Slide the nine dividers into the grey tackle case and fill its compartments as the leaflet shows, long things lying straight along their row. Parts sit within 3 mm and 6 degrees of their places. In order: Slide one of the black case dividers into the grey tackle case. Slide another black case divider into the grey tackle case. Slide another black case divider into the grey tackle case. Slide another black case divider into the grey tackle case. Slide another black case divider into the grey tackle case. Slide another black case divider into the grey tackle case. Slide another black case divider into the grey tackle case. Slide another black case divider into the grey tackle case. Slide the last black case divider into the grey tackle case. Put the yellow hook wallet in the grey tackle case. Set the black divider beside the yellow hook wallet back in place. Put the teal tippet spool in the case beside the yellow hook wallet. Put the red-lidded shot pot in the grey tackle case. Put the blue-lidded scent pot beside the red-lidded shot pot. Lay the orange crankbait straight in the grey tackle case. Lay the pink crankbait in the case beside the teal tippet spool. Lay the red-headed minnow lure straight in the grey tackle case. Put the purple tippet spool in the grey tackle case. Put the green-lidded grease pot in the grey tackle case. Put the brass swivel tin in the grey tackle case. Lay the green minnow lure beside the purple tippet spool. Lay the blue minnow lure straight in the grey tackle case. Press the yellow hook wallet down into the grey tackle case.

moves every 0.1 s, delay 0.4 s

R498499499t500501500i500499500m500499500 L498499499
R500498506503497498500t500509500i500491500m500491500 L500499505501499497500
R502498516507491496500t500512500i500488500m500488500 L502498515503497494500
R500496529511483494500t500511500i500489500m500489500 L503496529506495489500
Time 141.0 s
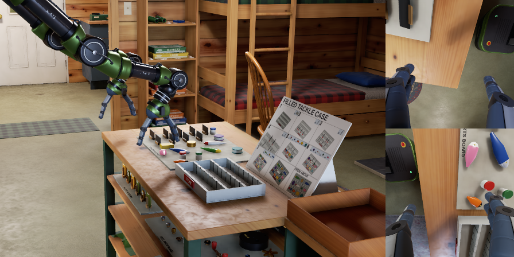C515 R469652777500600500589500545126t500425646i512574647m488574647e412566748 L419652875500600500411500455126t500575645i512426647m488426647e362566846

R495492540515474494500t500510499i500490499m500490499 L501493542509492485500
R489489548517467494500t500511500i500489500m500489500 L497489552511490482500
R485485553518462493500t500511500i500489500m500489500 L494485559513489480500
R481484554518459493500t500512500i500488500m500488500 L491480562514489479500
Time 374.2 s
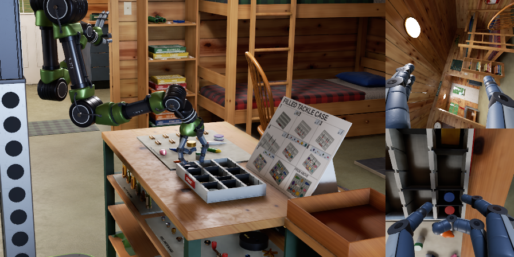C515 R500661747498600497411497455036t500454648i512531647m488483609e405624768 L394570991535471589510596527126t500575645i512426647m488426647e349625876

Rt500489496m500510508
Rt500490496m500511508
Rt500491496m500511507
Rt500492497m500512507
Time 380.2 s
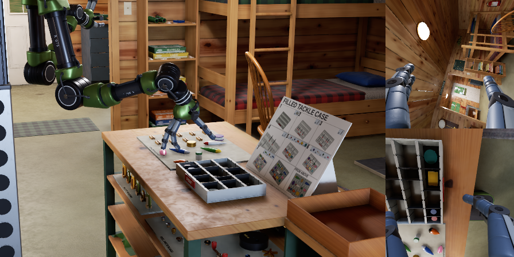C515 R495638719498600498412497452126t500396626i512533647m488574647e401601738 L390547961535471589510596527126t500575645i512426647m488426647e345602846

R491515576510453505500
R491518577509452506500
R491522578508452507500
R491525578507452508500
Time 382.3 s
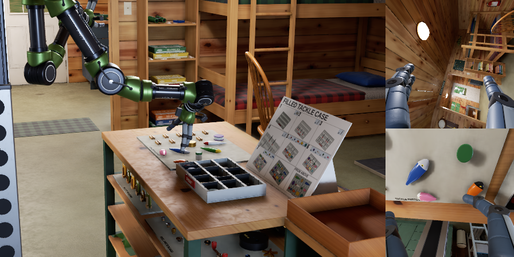C515 R487658790470596501540513409126t500396626i512533647m488574647e428591754 L390547961535471589510596527126t500575645i512426647m488426647e344602846

R499508499
R498516498
R498523497
R498524496499501500500
R498521497
R498517497
R499512499
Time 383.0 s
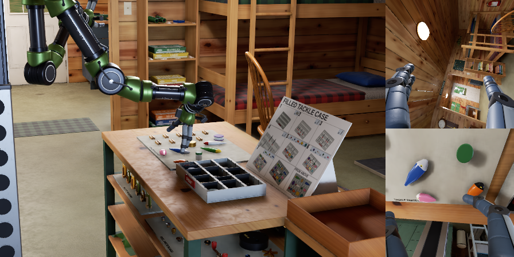C515 R487660790470596501540513409126t500396626i512533647m488574647e428591754 L390547961535471589510596527126t500575645i512426647m488426647e344602846

R499508500
R500504502
R499502502
R500500502
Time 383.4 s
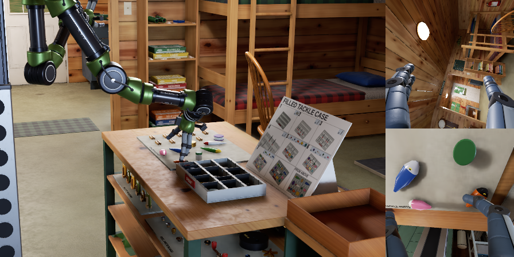C515 R486667789470595500539512409126t500396626i512533647m488574647e430590754 L390547961535471589510596527126t500575645i512426647m488426647e344602846

hold
hold
hold
Ri500507500
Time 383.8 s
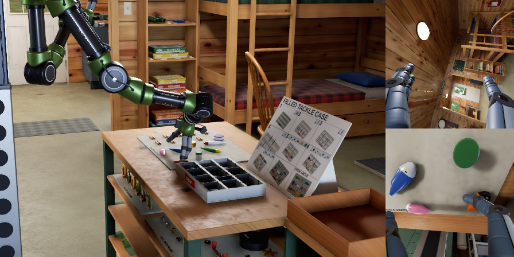C515 R487670789470595500539512409126t500396626i512533647m488574647e431589754 L390547961535471589510596527126t500575645i512426647m488426647e344602846

Ri500508501
hold
Ri500507500
Ri500507500
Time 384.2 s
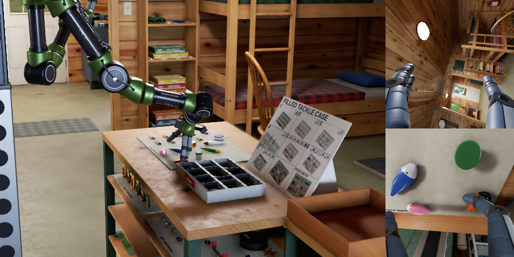C515 R487670789470596500539512409126t500396626i512533647m488574647e431589755 L390547961535471589510596527126t500575645i512426647m488426647e344602846

Rm500498501
Ri500507500m500496502
Rm500495502
Rm500493503
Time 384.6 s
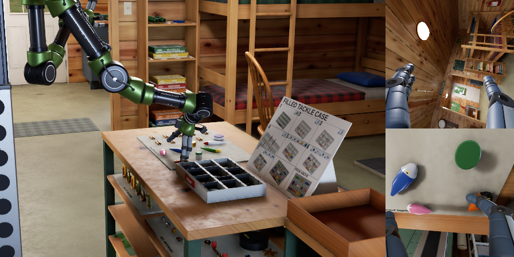C515 R487670789470596500539512409126t500396626i512540647m488575646e431589754 L390547961535471589510596527126t500575645i512426647m488426647e344602846

Rm500492503
hold
hold
R499497499
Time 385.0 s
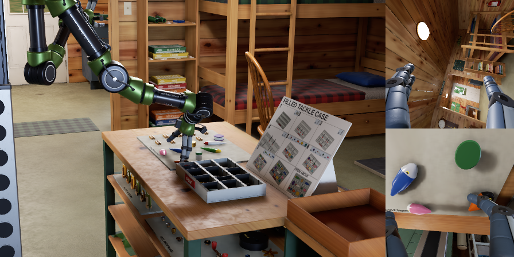C515 R487670789470596500539512409126t500396626i512541647m488576646e431589755 L390547961535471589510596527126t500575645i512426647m488426647e344602846

R499493499
R499487499
R499481500
R499475500
R499472499500499500500
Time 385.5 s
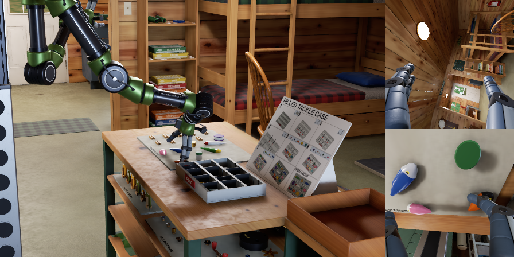C515 R487670789470596500539512409126t500396626i512541647m488576646e431589754 L390547961535471589510596527126t500575645i512426647m488426647e344602846

R500475493500494500500
R501480486500488499500
R502486476501482490500
R502489468501479480500
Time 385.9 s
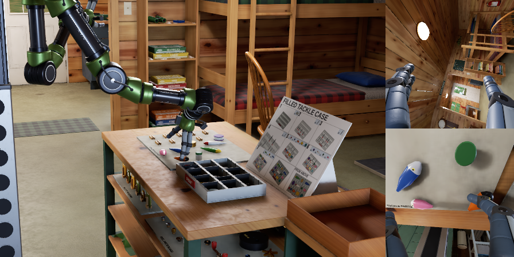C515 R487664789471596500539512409126t500396626i512541647m488575646e429590754 L390547961535471589510596527126t500575645i512426647m488426647e344602846

R501490462500476470500
R500490458498474466500
R500491457494470466500
R501492457490467469500
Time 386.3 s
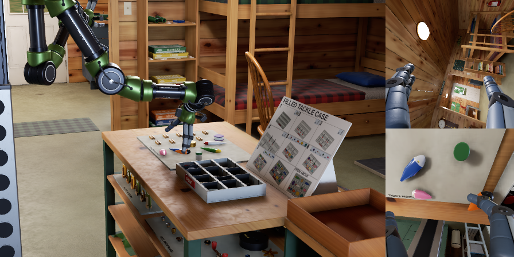C515 R487657786473596497549511413126t500396626i512541647m488575646e428591753 L390547961535471589510596527126t500575645i512426647m488426647e344602846

R503494457484462474500
R504496457480458479500
R505498457476454485500
R504499456473452492500
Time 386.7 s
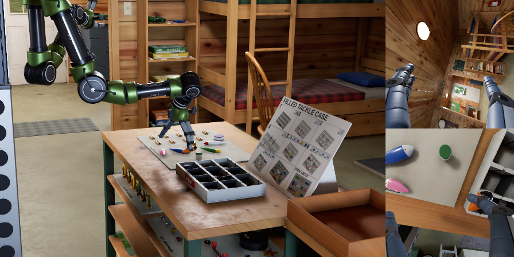C515 R489655773509599494571489430126t500396626i512541647m488575646e411598748 L389547961535471589511596527126t500575645i512426647m488426647e344602845

R505500456471451499500
R505501456470452507500
R506502457471454514500
R507503457473458520500
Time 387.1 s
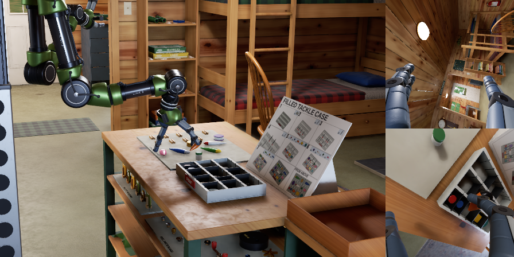C515 R491653759539591487587459472126t500396626i512541647m488575646e399601746 L390547961535471589510596527126t500575645i512426647m488426647e345602846

R508504457477464525500
R509505457480469528500
R509506457485474529500
R508507460489478527500
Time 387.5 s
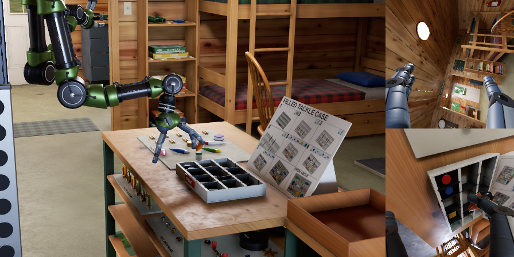C515 R492653747546587483587459526126t500396626i512541647m488575646e398601746 L389547961535471589510596527126t500575645i512426647m488426647e345602846

R506508465493480519500
R503508473496482510500
R501505483
hold
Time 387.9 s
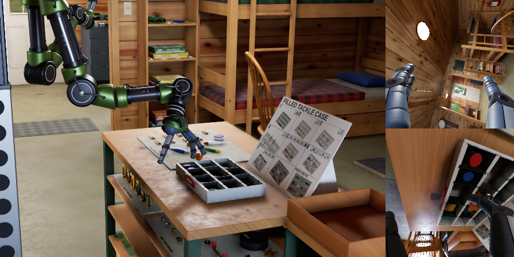C515 R495655731526593476572497569126t500396626i512541647m488575646e407599746 L390547961535471589510596527126t500575645i512426647m488426647e345602846

R499500497500498500500
hold
hold
R500500500500500499500
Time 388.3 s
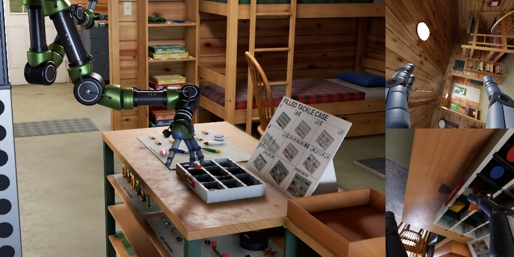C515 R496658722515596475556513582126t500396626i512541647m488575646e411598745 L390547961535471589510596527126t500575645i512426647m488426647e345602846

hold
hold
hold
hold
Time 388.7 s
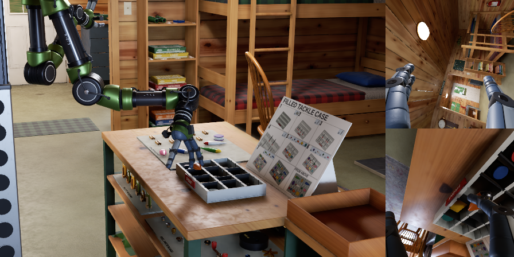C515 R496658721516596475554513583126t500396626i512541647m488575646e411598745 L390547961535471589510596527126t500575645i512426647m488426647e345602846

hold
hold
R498501502500503501500
R497504504500505501500
R497508505500506501500
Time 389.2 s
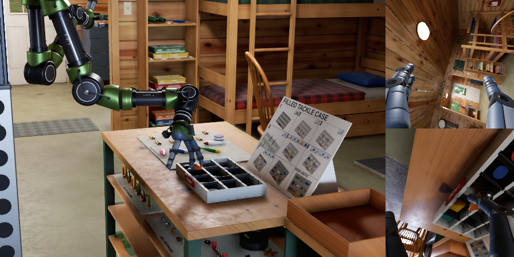C515 R496658721516595475554512583126t500396626i512541647m488575646e411598745 L390547961535471589510596527126t500575645i512426647m488426647e345602846

R498511504500505500500
R498512503
R499512502
R499510501
R499509500
